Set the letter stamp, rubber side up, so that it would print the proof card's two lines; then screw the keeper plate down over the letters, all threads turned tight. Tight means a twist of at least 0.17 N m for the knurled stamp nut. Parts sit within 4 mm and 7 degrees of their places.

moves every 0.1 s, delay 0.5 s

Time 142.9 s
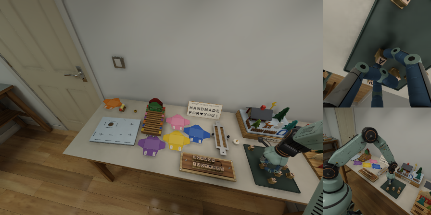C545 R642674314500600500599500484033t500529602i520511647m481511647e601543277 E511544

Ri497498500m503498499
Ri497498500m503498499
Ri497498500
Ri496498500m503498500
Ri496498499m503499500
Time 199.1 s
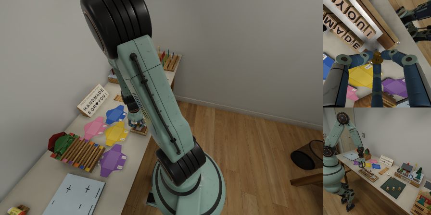C551 R467664349500600500504500400018t500484646i515508645m485509646e481521318 E427551

R500505500
R500505500
R500503500
hold
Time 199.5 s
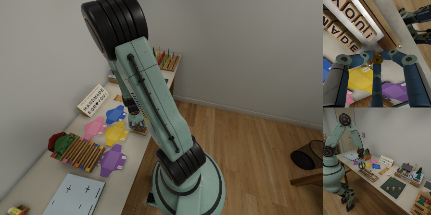C551 R467667349500600500508500400018t500484646i515508645m485509646e479523321 E427551

hold
R500501499500520500500
R500501499500541500500
R500501499500550500500
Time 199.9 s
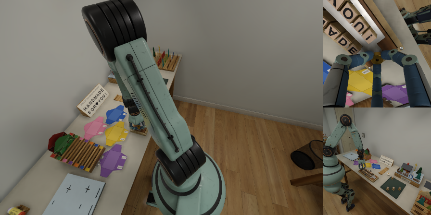C551 R467669349500600500508500400018t500484646i515508645m485509646e478524322 E427551

R499501499500551500500
R499500499500550500500
R500500499499550501500
R500501500499550501500
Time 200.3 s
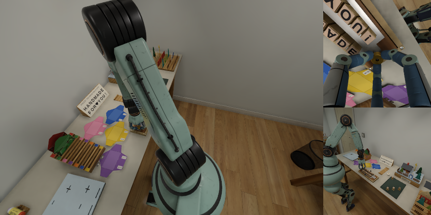C551 R467669349500600500487500401018t500484646i515508645m485509646e478524322 E427551

R499501500500547500500
R499500499500529500500
R499500500500510500500
hold
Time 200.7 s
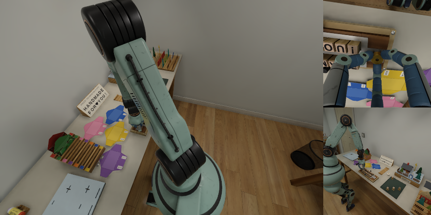C551 R467669349500600500423500436018t500483646i515508645m485509646e478524322 E427551

hold
Rt500515492i482490490m518489489
R499499500t500505498i494496497m507496497
R499498500t500499500i501500500m499500500
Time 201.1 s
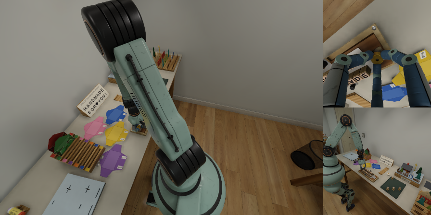C551 R467669349500600500401500485018t500483646i515508645m485509646e478524322 E427551

R500497500t500498500i502501500m498502500
R500496500
R500495500500497500500
R500497500500480500500
R500499500500461500500i500501500
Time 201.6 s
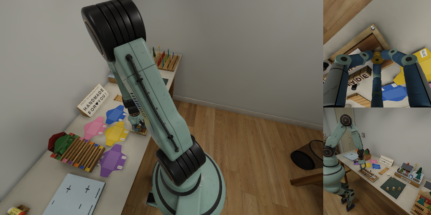C551 R466669349500600500401500485019t500482646i516508646m484509646e478524322 E427551

R500500500500452500500t500499500i501501500m499500500
R500500500500450500500t500498501i501502501
R500500500500450499500m499501501
R500500500500450499500i501501501m499501501
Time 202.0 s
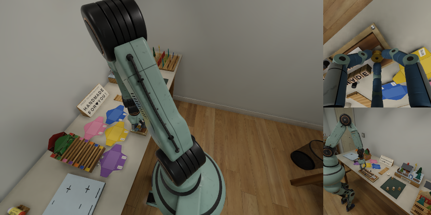C551 R466667349500600500402500479023t500480646i517509646m483510646e479523321 E427551

R500501500500450500500t500499500
R500501500500453500500
R500500500500470500500
hold
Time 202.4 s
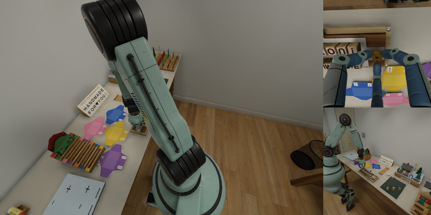C551 R466667349500600500439500420025t500479646i518510646m482510646e479523321 E427551

hold
hold
R501501499t500505500i495497500m505497500
R501503499500504500500
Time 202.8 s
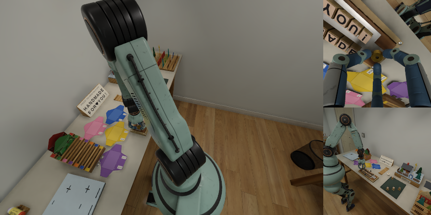C551 R466668349500600500505500400027t500478647i519511647m481511647e479523321 E427551

R500502500500523500500t500505500i495497500m505497500
R500501500500544500500t500502499i498499499m501499499
R500501500500554500500t500506497i493496496m506495496
R500501500500556500500t500510495i487493493m511492493
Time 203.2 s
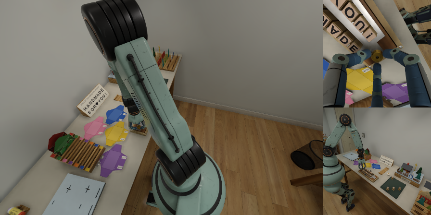C551 R467668349500600500508500400026t500479647i518510647m482511647e479523321 E427551

R500500500500556500500t500512495i485492492m514490492
R500500500500556501500
R500501500500556501500
R500501500500556500500
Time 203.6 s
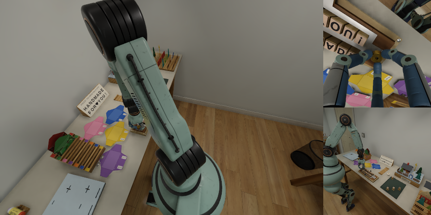C551 R467668349500600500455500411021t500481647i516509647m484510647e479523321 E427551

R500501500499556500500
R500501500499556500500
R500501500500556500500
R500501500500556500500
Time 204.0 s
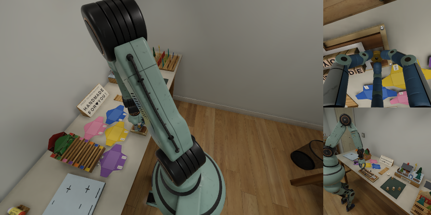C551 R467668349500600500404500473018t500482646i515508646m485510646e479523321 E427551

R501500500500556501500
R501501500500556501500
R501501500500556500500t500508496i488494494m510491494
R500501500499555500500t500505498i493497497m505494497
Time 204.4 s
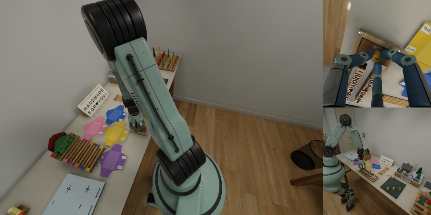C551 R466668349500600500416500554018t500483646i515508646m485510646e478523321 E427551

R500501500499556501500
R501501500500556501500
R500501499500555500500
R500501499500555500500
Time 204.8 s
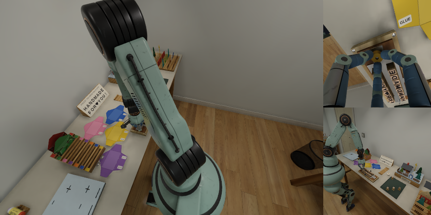C551 R467668349500600500483500599018t500483646i515508646m486509646e479523321 E427551

R500500499499556500500
R500500499499556500500
R500501499500556500500
R500501499500556500500
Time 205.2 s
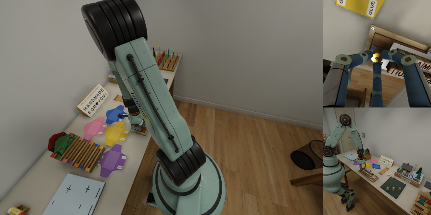C551 R467668349500600500562500579019t500482647i515509647m485509646e479523321 E427551

R500501499500556500500
R500501500500555500500
R500500500500556500500
R500500500500552501500
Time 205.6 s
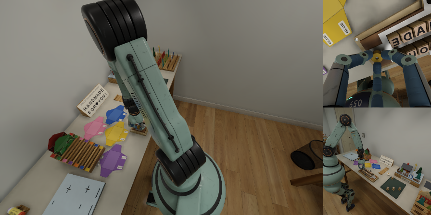C551 R467668349500600500600500507019t500482647i515509647m485509646e479523321 E427551

R499501500500532501500
R499501500500511500500
hold
hold
